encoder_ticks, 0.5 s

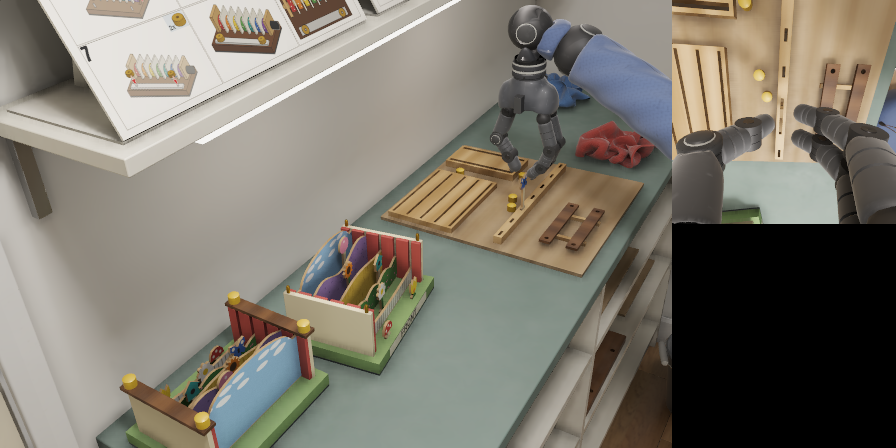R joints 23 24 74 79 -42 -115 -169, 423 -950 943, -2 3 -100, -69 72 4, 19, tips 0 -22 177, 15 19 178, -15 20 178. Torso joints 943. Base. Camera 970 212 1595, -12 -84 -52, -98 19 -7
2305,2318,2893,2942,1567,743,126,19,0,-22,177,15,19,178,-15,20,178,943,0,0,2048

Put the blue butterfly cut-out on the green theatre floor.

2282,2318,2879,2916,1565,778,146,19,0,-22,177,15,20,178,-15,20,178,943,0,0,2048
